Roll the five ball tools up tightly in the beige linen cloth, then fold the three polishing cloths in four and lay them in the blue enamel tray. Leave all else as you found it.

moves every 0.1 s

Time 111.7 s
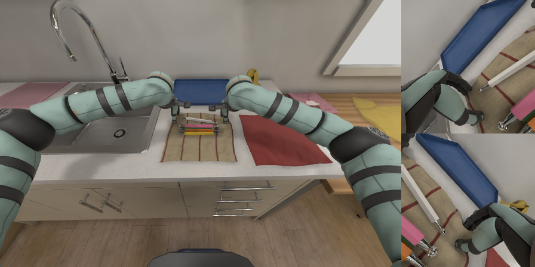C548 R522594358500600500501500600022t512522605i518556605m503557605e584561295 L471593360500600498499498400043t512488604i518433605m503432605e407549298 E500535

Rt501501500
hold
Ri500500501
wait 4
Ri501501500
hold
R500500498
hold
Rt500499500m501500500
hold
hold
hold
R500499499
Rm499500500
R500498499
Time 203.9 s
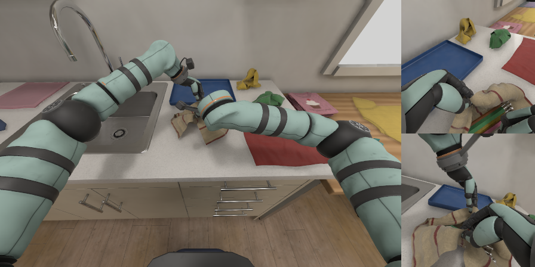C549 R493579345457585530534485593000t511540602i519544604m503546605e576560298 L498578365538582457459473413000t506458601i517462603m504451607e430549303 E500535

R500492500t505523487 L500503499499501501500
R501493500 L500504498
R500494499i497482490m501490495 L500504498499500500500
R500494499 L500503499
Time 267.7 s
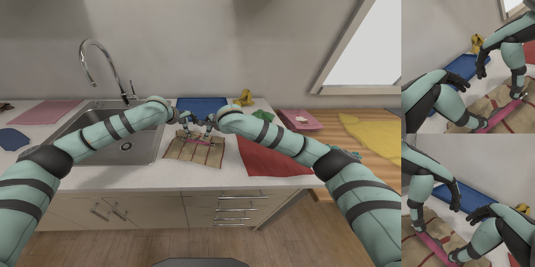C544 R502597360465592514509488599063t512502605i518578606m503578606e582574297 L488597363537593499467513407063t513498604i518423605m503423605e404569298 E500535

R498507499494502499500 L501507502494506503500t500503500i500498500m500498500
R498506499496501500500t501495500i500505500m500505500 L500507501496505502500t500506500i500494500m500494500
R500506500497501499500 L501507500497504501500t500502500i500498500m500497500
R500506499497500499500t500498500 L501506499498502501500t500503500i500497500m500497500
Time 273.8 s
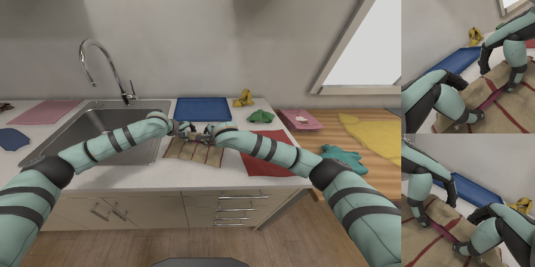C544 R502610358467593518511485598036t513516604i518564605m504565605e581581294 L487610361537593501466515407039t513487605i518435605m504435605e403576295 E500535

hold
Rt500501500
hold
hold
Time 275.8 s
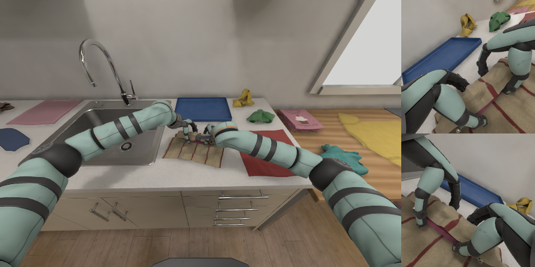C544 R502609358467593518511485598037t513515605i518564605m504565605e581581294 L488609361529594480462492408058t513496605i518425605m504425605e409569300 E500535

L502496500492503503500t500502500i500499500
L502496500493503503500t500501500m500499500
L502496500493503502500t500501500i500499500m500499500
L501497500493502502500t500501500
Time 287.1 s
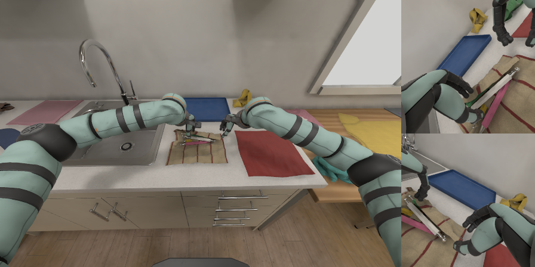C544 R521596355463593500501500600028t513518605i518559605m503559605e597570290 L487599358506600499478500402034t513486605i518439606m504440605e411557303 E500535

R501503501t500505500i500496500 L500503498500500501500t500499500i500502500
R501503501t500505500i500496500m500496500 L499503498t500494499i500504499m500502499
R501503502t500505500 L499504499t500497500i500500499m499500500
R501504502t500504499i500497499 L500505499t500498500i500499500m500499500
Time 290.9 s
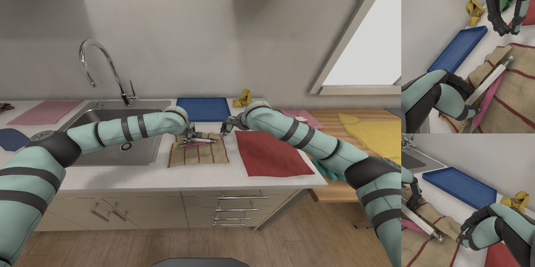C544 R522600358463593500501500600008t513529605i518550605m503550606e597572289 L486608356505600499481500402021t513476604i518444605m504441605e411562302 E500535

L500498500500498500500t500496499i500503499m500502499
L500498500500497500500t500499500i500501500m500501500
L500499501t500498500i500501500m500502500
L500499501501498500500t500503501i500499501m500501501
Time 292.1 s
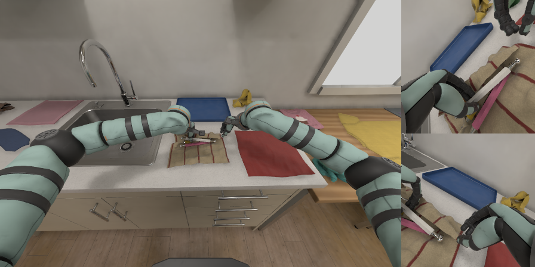C544 R522600358463593500501500600008t513529605i518550605m503550606e597572289 L487608358505600500488500401011t513472604i518449605m504448605e413562303 E500535

L500499499t500498500i500501500m500501500
Lt500493498i500505499m500502499
Lt500491498
Li500505498
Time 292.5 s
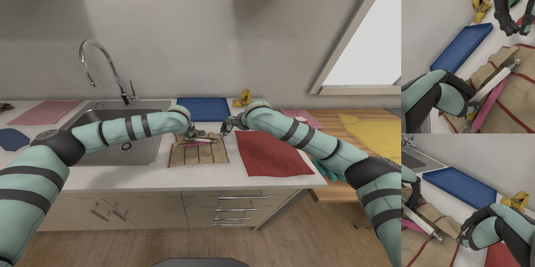C544 R522600358463593500501500600008t513529605i518550605m503550606e597572289 L487608358505600500488500401009t513471604i518450606m504449605e413562303 E500535

Lm500502499
Lm500503499
Li499505499
hold
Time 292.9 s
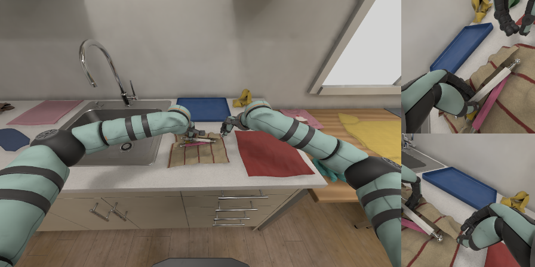C544 R522600358463593500501500600008t513529605i518550605m503550606e597572289 L487608358505600500488500401009t513471605i518450605m504449605e413562303 E500535

hold
L500496498
L500494498
L499492499
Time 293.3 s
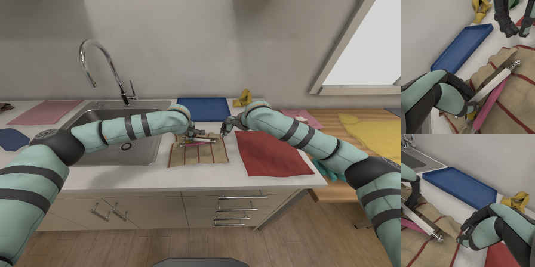C544 R522600358463593500501500600008t513529605i518550605m503550606e597572289 L487607358505600500488500401009t513471605i517450606m504449605e413561303 E500535

L499492499
L499492498
L499492498
L500494495500498500500
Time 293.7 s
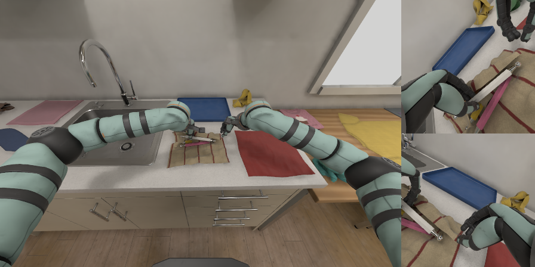C544 R522600358463593500501500600008t513529605i518550605m503550606e597572289 L486604357505600500488500401008t513471605i517451605m504449605e413559303 E500535

L500496492500497500500
L499496490500496500500
L499496490500495500500
L500497490500496500500
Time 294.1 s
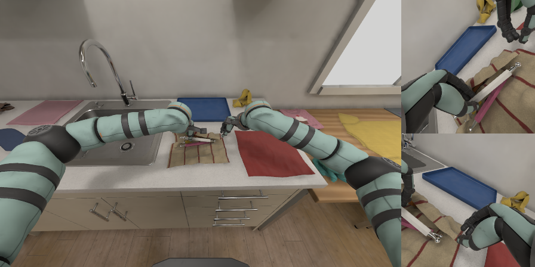C544 R522600358463593500501500600008t513529605i518550605m503550606e597572289 L486603354505600500494500400008t513471605i517451605m504449605e412558303 E500535

L500497490500496500500
L500499489500496500500
L500501488500496501500
L499502488500495501500
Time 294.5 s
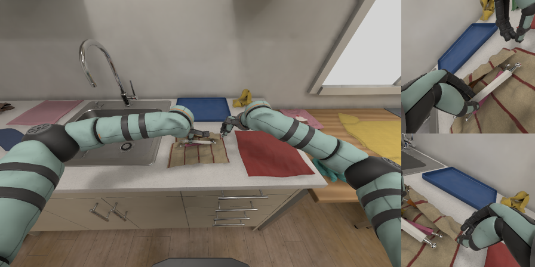C544 R522600358463593500501500600008t513529605i518550605m503550606e597572289 L486603350504600501500501400008t513471605i517451605m504449605e412557303 E500535

L500502488500495501500
L500502488499496501500
L500502489499496501500
L500501493
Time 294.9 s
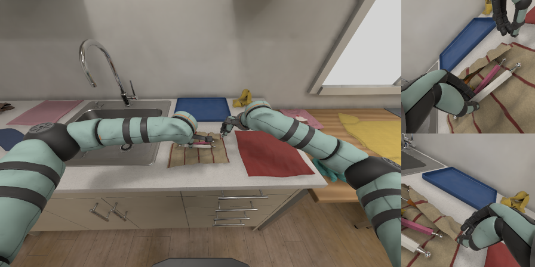C544 R522600358463593500501500600008t513529605i518550605m503550606e597572289 L486605345503600500507500400008t513471605i517451605m504449605e413557304 E500535

hold
L499498498
hold
L500499499
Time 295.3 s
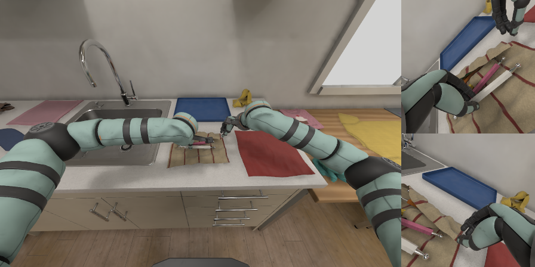C544 R522600358463593500501500600008t513529605i518550605m503550606e597572289 L486605344503600500508500400008t513471605i517451605m504449605e413557304 E500535

L500503499501500499500
L499506498501501498500
L499507498500501497500
L499507498500501498500
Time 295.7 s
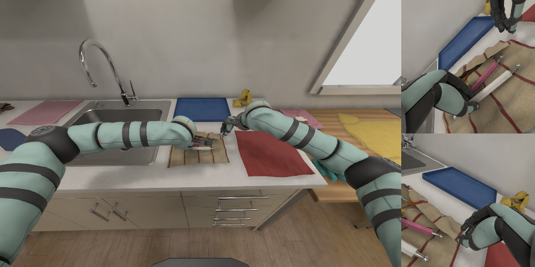C544 R522600358463593500501500600008t513529605i518550605m503550606e597572289 L486608344506600501507500400008t513471605i517451605m504449605e412559303 E500535

L500505499500501499500
L500502499
L500501498
L499501499
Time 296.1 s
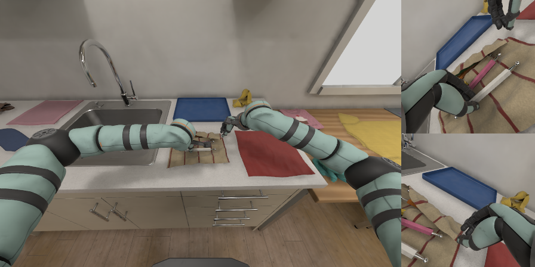C544 R522600358463593500501500600008t513529605i518550605m503550606e597572289 L486610344506600500506500400008t513471605i517451605m504449605e412561303 E500535

L499501499
L500501499t500494499i500504499
Lt500498500i500501500m500501500
Lt500501500i500499500m500499500
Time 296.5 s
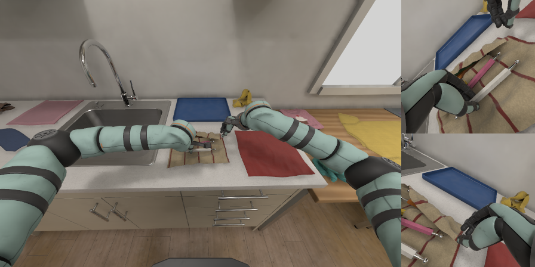C544 R522600358463593500501500600008t513529605i518550605m503550606e597572289 L486611344506600500506500400008t512471605i517451606m504450605e412561303 E500535

Li500498500m500498500
Lt500502500i500498500m500497500
Lt500502500i500497500m500497500
hold
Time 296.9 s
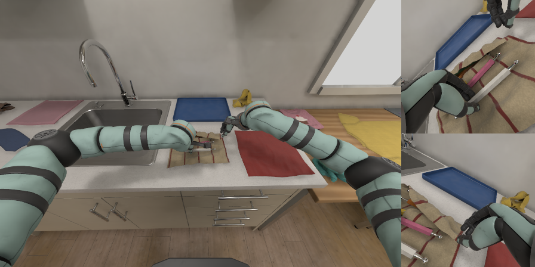C544 R522600358463593500501500600008t513529605i518550605m503550606e597572289 L486611344506600500506500400013t512473605i517448606m504447605e412561303 E500535

hold
Lt500502500i500499500m500499500
Lt500504500i500496500m500496500
L499499499
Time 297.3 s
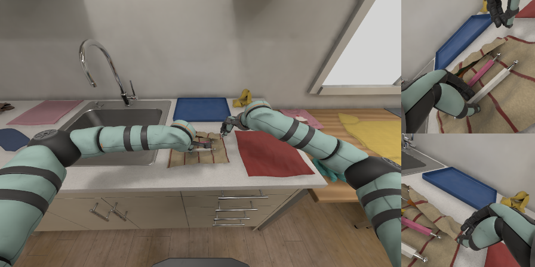C544 R522600358463593500501500600008t513529605i518550605m503550606e597572289 L486611344506600500506500400018t512476605i517446606m504445605e412561303 E500535

hold
hold
hold
L500497499m500499500
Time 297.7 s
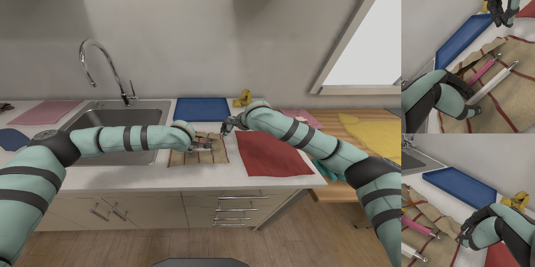C544 R522600358463593500501500600008t513529605i518550605m503550606e597572289 L486611344506600500506500400023t512478605i517443606m504442605e412562303 E500535

L500493500
L499488500
L499485500m500501500
L499486502t501499499i500501499m500502500
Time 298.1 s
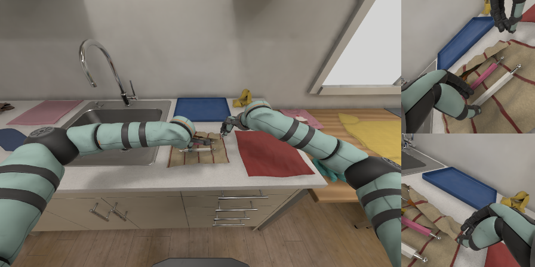C544 R522600358463593500501500600008t513529605i518550605m503550606e597572289 L486607345506600500506500400023t512478605i517443606m504442605e412559303 E500535

L497490507500499500500m500502500
L496493512500498500500i500501500m500502500
L496494514500497501500t500496499i500501500m500501500
L496495514500497501500t500499500m500502500
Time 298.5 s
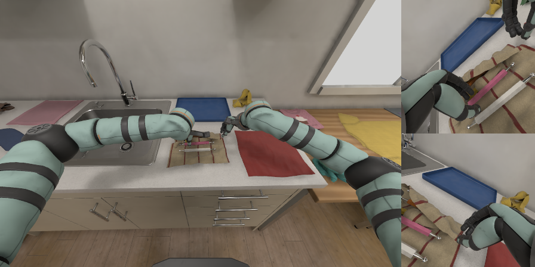C544 R522600358463593500501500600008t513529605i518550605m503550606e597572289 L485604350506600500509500400019t513476604i517444605m504444605e413557303 E500535

L496495513500497501500t500499500m500501500
L496495512t500497500i500502500m500502500
L497498510501499500500t500501500i500499500m499500500
L497501507t500497500i500502500m500502500
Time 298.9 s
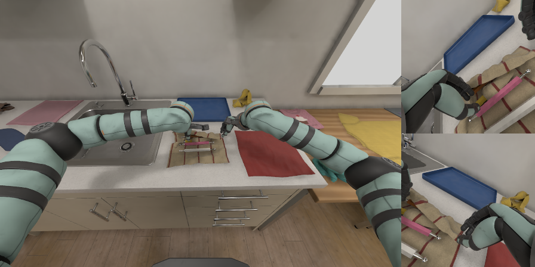C544 R522600358463593500501500600008t513529605i518550605m503550606e597572289 L483603356505600500512500401016t513474604i517445605m503446605e414557304 E500535

L497502505t500501500i500501500m500500501
L498502505t500498500m500501500
L499501503t500502501m500499500
L499499500
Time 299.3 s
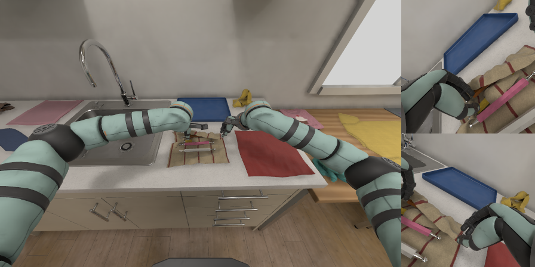C544 R522600358463593500501500600008t513529605i518550605m503550606e597572289 L483605358505600501512500401015t513474604i517446605m503446605e414558304 E500535

hold
hold
R498502499500500498500 L499501499500498500500m500501500
R496505499500500495500 L499504500500496500500t500499500
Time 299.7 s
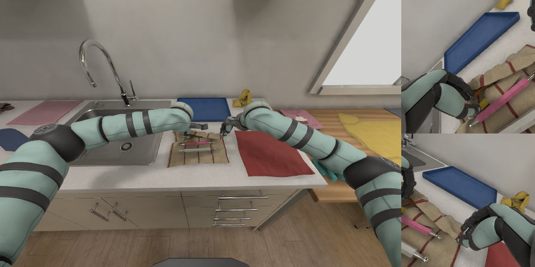C544 R521601358465594500501500600008t513529605i518550605m503550606e596573290 L482605358505600501514500401017t513476605i517446605m503446605e414558304 E500535

R495506500501500493500 L499505501500496500500
R495506500501500493500 L499505500500497500500
R496506499500500493500 L499503499500498500500
R496506499500500493500t500499500i500501501m500501500 L500501499
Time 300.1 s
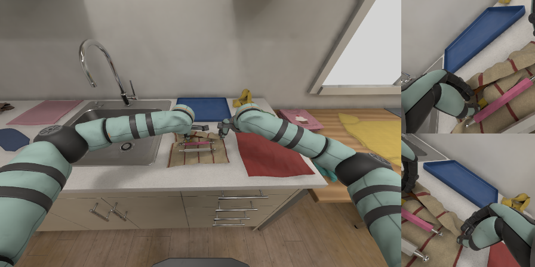C544 R520605358475597501501500600008t513529605i518550605m503550606e593572292 L482608359505600501518500402016t513475605i517446605m503446605e416559304 E500535

R496507499500500493500 L500501499
R496507499500500494500 L500501498
R497504499500500496500 L500500497
R499503499 L500500497
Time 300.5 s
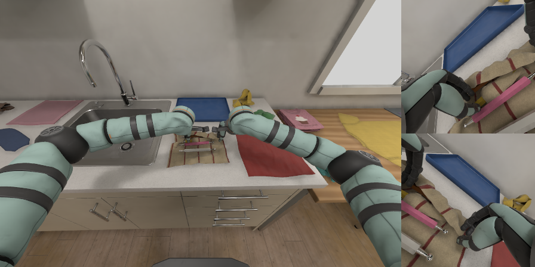C544 R519608358483598500501500600010t513528605i518551606m503551606e589573294 L483609358505600501518500402016t513475605i517446605m503446605e416560304 E500535

R500503499 L500499497
R500502499 L500499497
R500502499 L500499497
R500502498 L500500497
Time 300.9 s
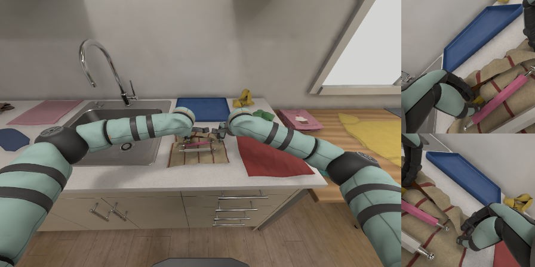C544 R519610358483598500501500600010t513528605i518551606m503551606e589574294 L483609357505600501518500402016t513475605i517446605m503446605e416560304 E500535

R500501498 L500501498
R500500499 L500501498
R500500499 L500501498
R500500499 L500501499
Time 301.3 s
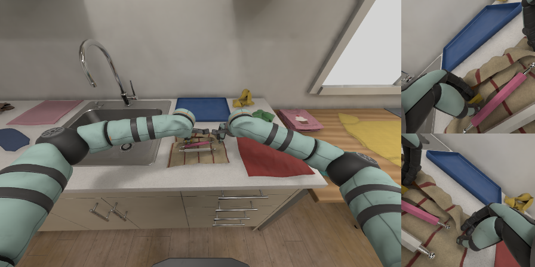C544 R519611358483598500501500600010t513528605i518551606m503551605e589574293 L483610357505600501518500402016t513475605i517446605m503446605e416561304 E500535

R499500499 L500501499
L500501499
R500500499
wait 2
Lt500494500i500503501m500505500
